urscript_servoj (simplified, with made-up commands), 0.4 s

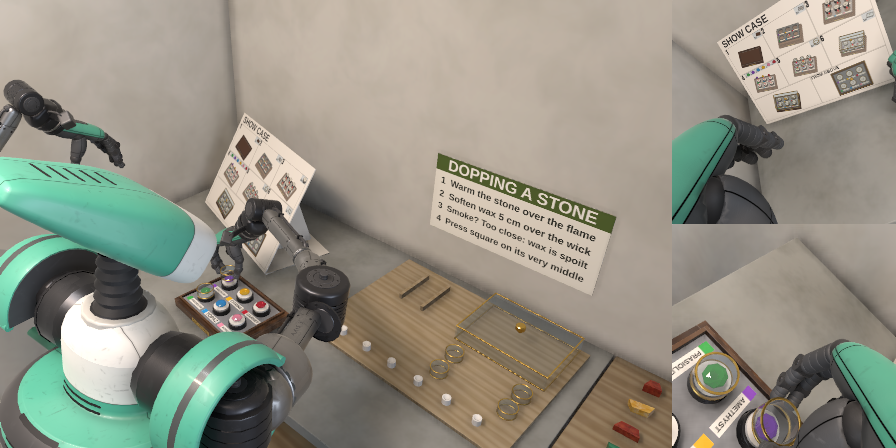R joints 92 -9 -87 56 104 -58 -35, 479 240 71, -1 1 -100, -6 100 1, 32, tips 15 23 124, 24 69 125, 7 70 125, -10 43 56, -22 42 51. L joints -50 75 107 115 96 -100 11, 331 463 325, 0 0 -100, -100 0 0, 96, tips 15 12 123, 21 -106 124, 4 -106 125, -13 -107 122, -28 -104 102. Torso joints 229. Base. Camera -309 -636 932, 69 49 -53, 59 -81 1
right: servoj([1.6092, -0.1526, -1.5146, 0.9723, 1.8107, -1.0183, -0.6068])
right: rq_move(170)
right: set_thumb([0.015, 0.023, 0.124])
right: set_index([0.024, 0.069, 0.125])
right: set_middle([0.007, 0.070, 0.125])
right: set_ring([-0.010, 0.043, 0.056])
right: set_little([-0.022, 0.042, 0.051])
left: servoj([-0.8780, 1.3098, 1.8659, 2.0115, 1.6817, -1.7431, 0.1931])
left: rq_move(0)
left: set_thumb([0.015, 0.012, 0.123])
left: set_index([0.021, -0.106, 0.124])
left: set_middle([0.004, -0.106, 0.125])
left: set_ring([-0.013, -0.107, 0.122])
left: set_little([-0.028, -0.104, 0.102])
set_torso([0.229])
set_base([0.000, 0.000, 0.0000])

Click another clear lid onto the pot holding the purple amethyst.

right: servoj([1.5851, -0.1480, -1.5195, 0.9757, 1.8008, -1.0027, -0.6147])
right: rq_move(210)
right: set_thumb([0.018, 0.048, 0.117])
right: set_index([0.022, 0.056, 0.121])
right: set_middle([0.006, 0.060, 0.121])
right: set_ring([-0.010, 0.042, 0.056])
right: set_little([-0.021, 0.041, 0.052])
set_base([0.000, 0.000, -0.0001])
